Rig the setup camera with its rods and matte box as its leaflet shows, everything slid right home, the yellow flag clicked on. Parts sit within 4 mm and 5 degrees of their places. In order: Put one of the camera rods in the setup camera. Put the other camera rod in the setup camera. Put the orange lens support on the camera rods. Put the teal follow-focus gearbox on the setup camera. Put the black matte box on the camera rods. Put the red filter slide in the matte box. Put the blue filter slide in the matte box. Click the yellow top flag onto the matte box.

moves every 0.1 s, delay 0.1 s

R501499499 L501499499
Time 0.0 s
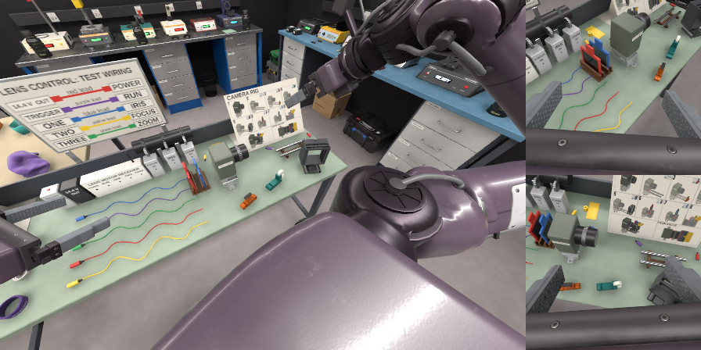C551 R526553360456570557573490568110e610542286 L412579292529553580593504464110e392570167

B500498500
B499493501
R501500499 B498487502
B497480503
B496473504
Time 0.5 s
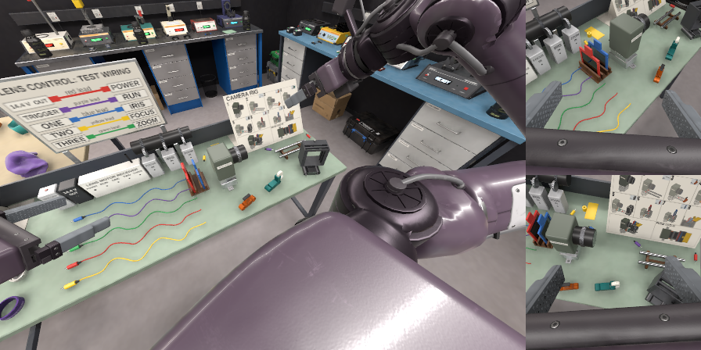C551 R526553360457570557573490568110e611542286 L412579292529553580593503464110e392570168

L503499501 B494466505
B494460506
B493456507
B493452508
L501500500 B492447508
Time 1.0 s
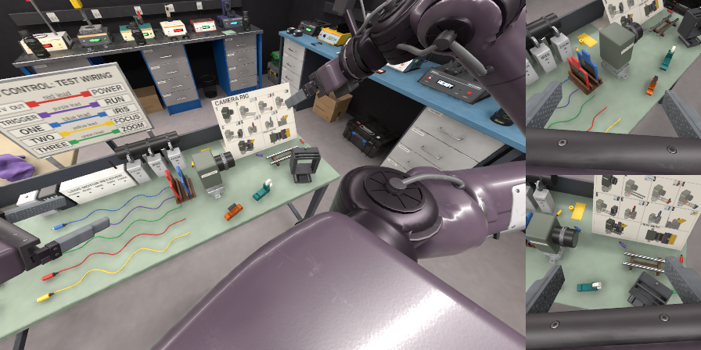C551 R526553360456570557573490568110e609542284 L412578292529553580593503464110e389570166

B492443508
B491441509
B491439510
B491437510
B491436509
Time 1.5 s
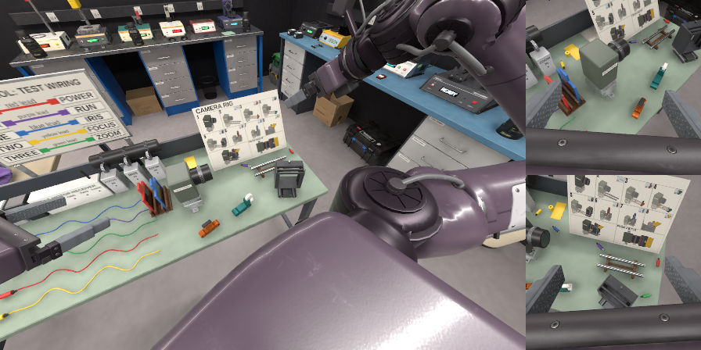C551 R526553360456570557573490568110e608542284 L412578292529553580593503464110e389570166

B490437509
B490438509
B491440510
B492442509
B492445508
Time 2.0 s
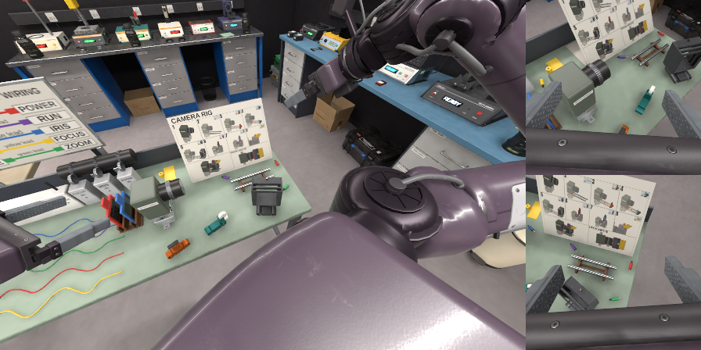C551 R526553360456570557573490568110e607542284 L412578292529553580593504464110e388570166

B492449508
B493453508
B494457507
B494463505
B495469504
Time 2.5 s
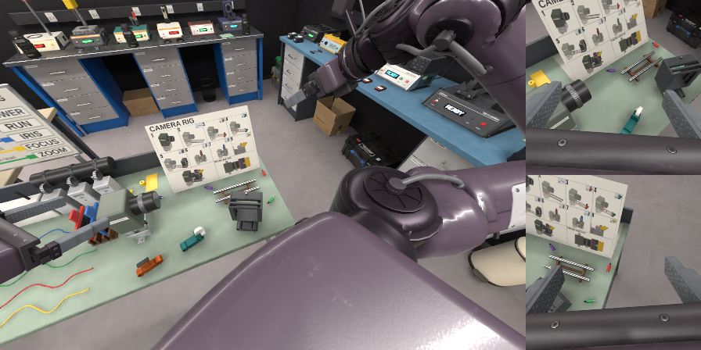C551 R526553360456570557573490568110e608542284 L412578292529553580593504464110e389570166

B496475504
B497481503
B498489502
B499495501
hold
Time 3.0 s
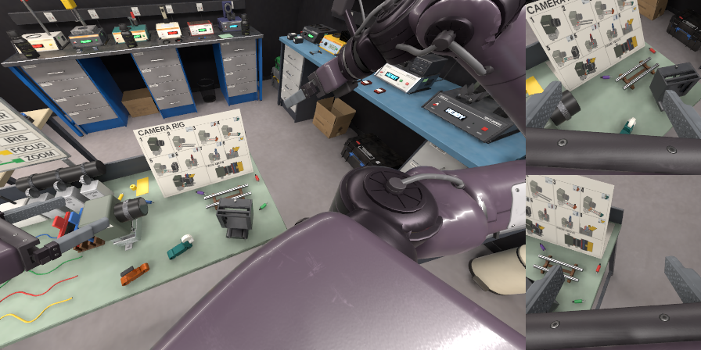C551 R526553360456570557573491568110e609541285 L412578291529553580593504464110e391570166

hold
hold
hold
hold
hold
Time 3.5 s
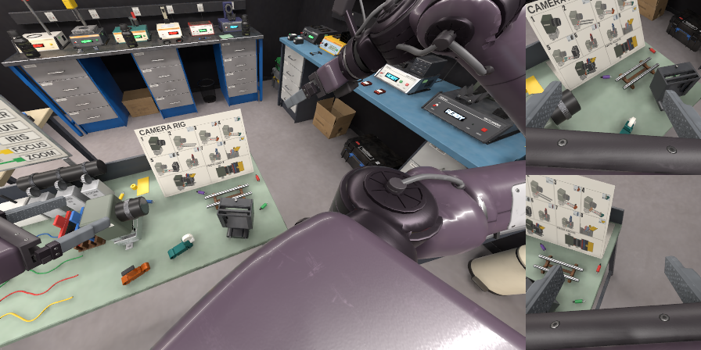C551 R526553360456570557573490568110e610542286 L412579292529553580593503464110e392570168

hold
hold
R496507502500497501460e500499496
R491515505500493501460e501501496
R487523508500489501460e501506502
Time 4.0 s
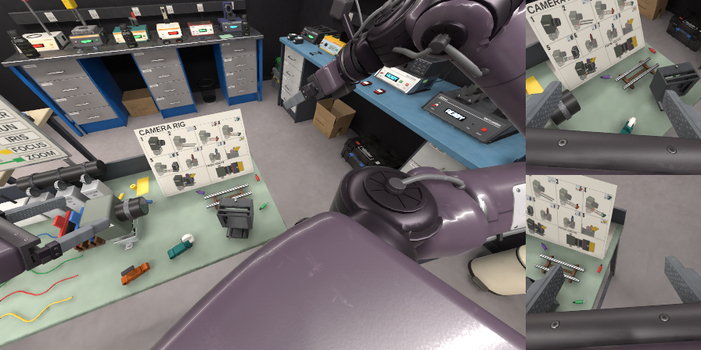C551 R525555362454570555571491570110e611541285 L412578292529553580593503464110e392570168

R484530509500487502500
R480538507500485503460
R477542504500483502460
R476544499500483502460
R476545494499484502471
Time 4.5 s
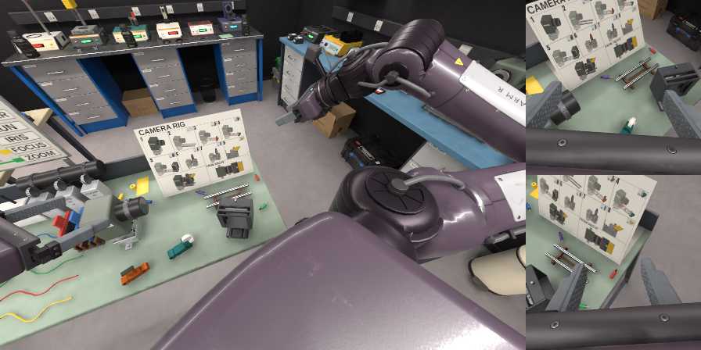C551 R514575365439568540549493587051e610545287 L412578292529553580593503464110e391570168

R476544491499484502500
R476544490500484501500
R477545489500485501500
R477545488499485501500
R477544488499485501500
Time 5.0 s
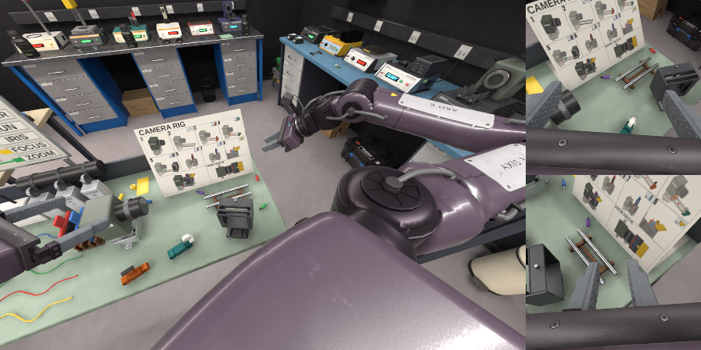C551 R501600361428567519521496598030e608544297 L412578292529553580593503464110e392570168

R477544489500485501500
R478545489499485501500
R478544489499486501500
R477544490499486501500
R477544491499485501500
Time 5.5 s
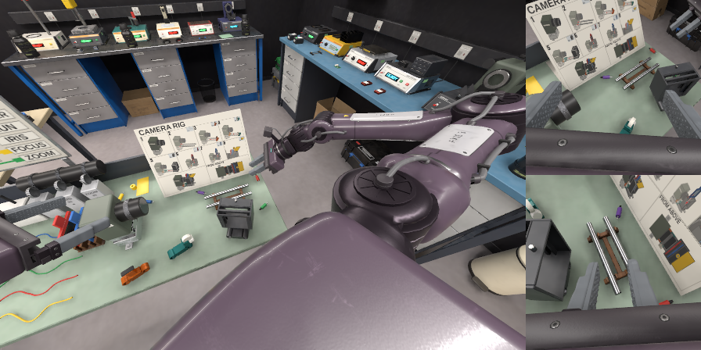C551 R488625356425566496493498600030e599546316 L412578292529553580593503464110e392570167

R478543491499486501500
R479542491499487501500
R481536492500489501500
R484530493500491500500
R488521495500494500500
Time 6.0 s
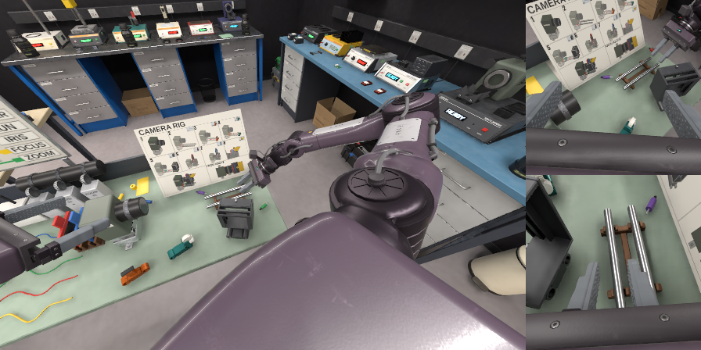C551 R477648351427564476469500595030e582555335 L412578291529553580593503464110e392570167

R490513496500496500500e482507511
R495506497
hold
R501500498
hold
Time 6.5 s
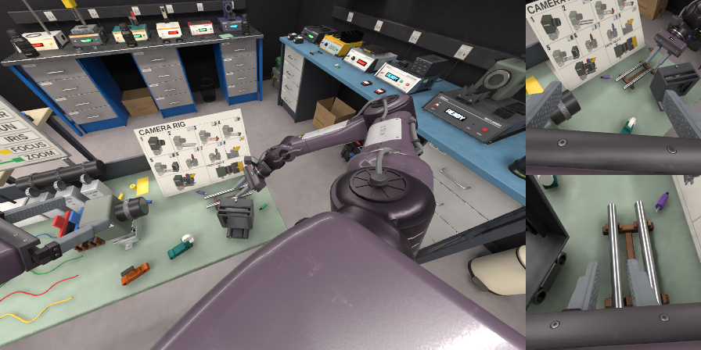C551 R473653350429564472464500593030e575558339 L413578291529553580593503464110e392570167

hold
hold
R500498499
hold
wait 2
R495504497
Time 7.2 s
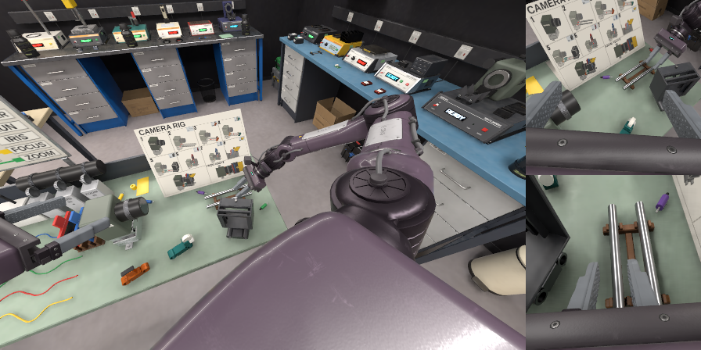C551 R473653350428564472464500593030e575558339 L412578291529553580593503464110e392570167

R489509496
R484512495
R483514495
R484514493
R486512494
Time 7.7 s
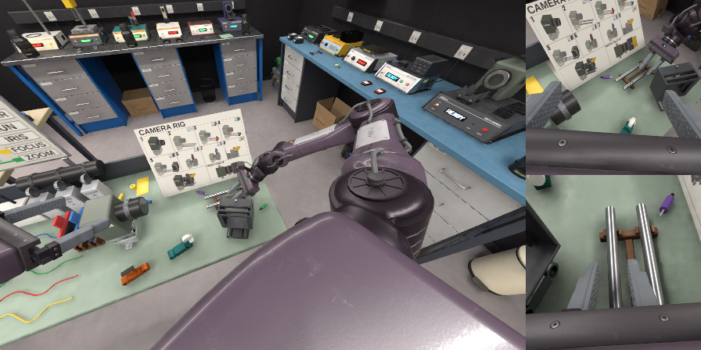C551 R466659348429564472464500593030e569562342 L412578291529553580593503464110e392570167

R488510494
R490509495
R495505496
hold
hold
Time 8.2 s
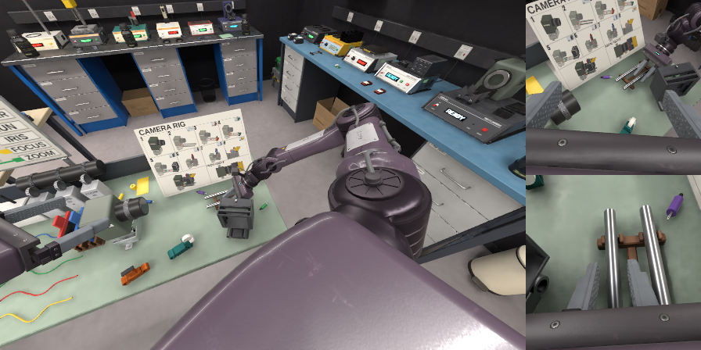C551 R461664346428564472464500593030e563566344 L413578291529553580593503464110e392570167

hold
R500499499
R500499499500500500470
hold
hold
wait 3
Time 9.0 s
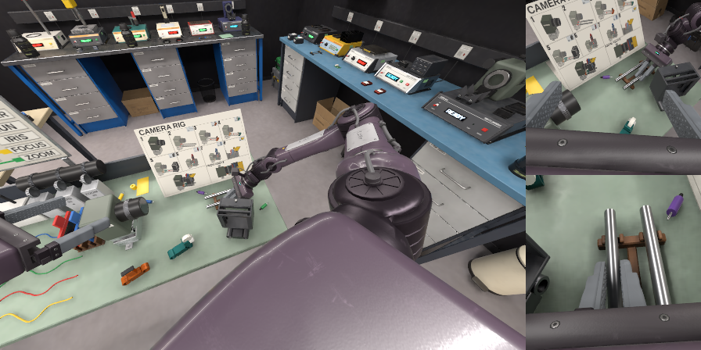C551 R461664346428564472464500593014e563566344 L413578291529553580593503464110e392570167

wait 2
R500495499
R500487499
R499482500
R498481500
R491483500
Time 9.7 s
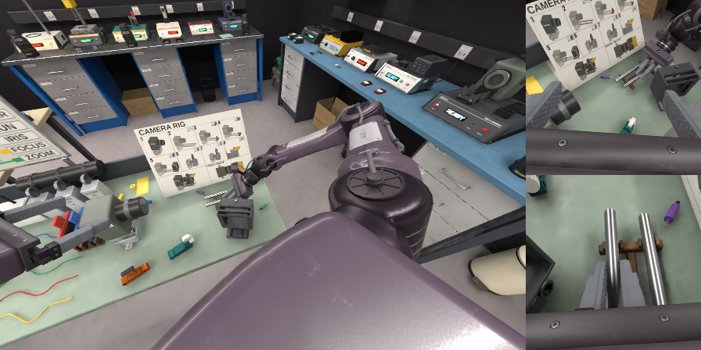C551 R461659346429564472464500593014e565564343 L413578291529553580593503464110e392570167

R481485502
R470486503
R461487503
R454488501
R451491496e458504509
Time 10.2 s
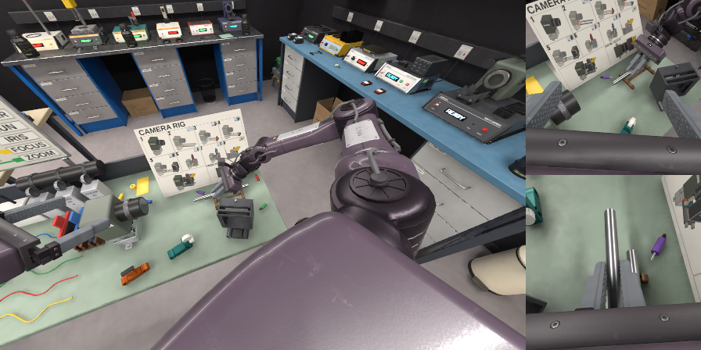C551 R448652348428564472464500593014e558564346 L412578291529553580593503464110e392570167

R452495488e458506506
R456501480
R462506471
R466508464
R471509461
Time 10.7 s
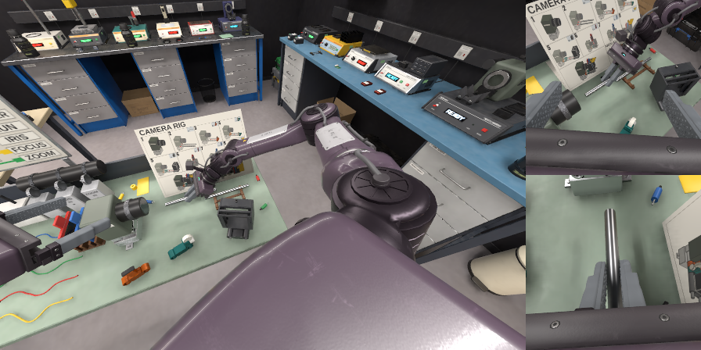C551 R423652340429564472464500593014e539569348 L413579291529553580593503464110e393570167

R476507462
R480505468
R483504477
R486502486
R487501491
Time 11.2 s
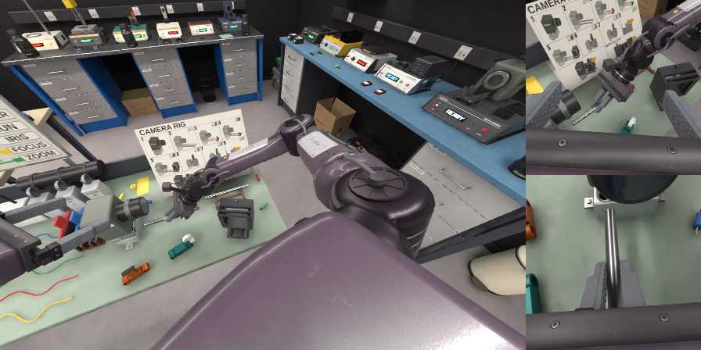C551 R409656322429564472464500593014e526575345 L413579291529553580593503464110e393570167

R491501495
R497500498
hold
hold
hold
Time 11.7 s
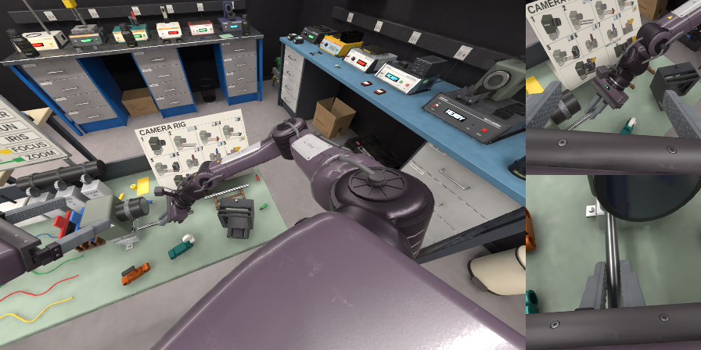C551 R405657320429564472464500593014e522576344 L413579291529553580593503464110e393570167

hold
R501499500
hold
R502499500
hold
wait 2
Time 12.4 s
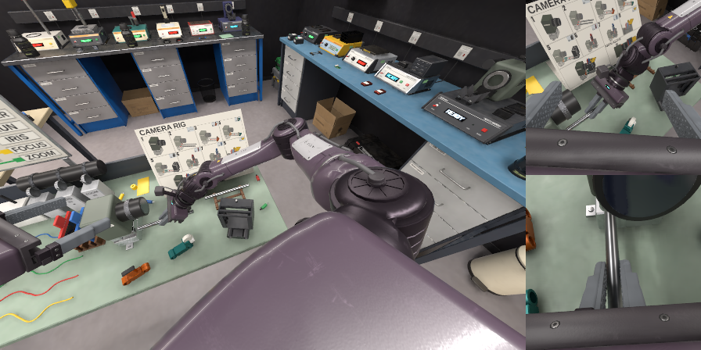C551 R405656320429564472464500593014e522576344 L413579291529553580593503464110e393570167

R500499499
R498499498
R497498497
R496498497
R496499497
R496499497
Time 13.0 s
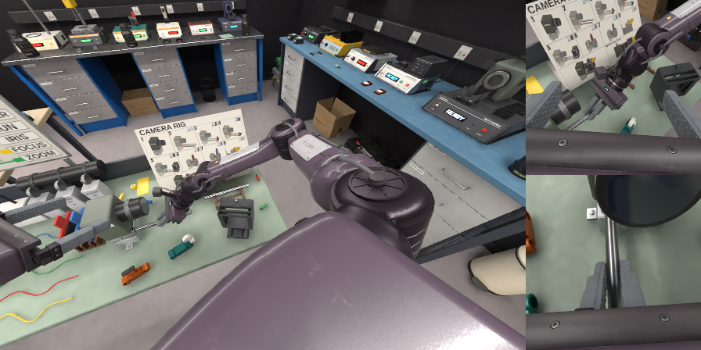C551 R403656319429564472464500593014e521577344 L413579291529553580593503464110e393570167

R496499497
R496499498
R496499498
R496499498
R496499498
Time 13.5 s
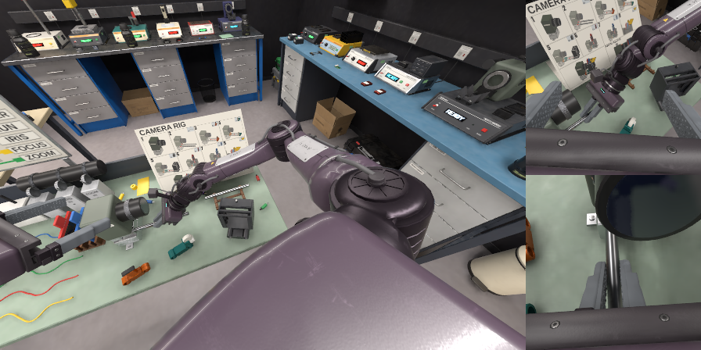C551 R401656318429564472464500593014e518577343 L413579291529553580593503464110e393570167

R496499498
R496498497
R496498497
R496499498
R496499498
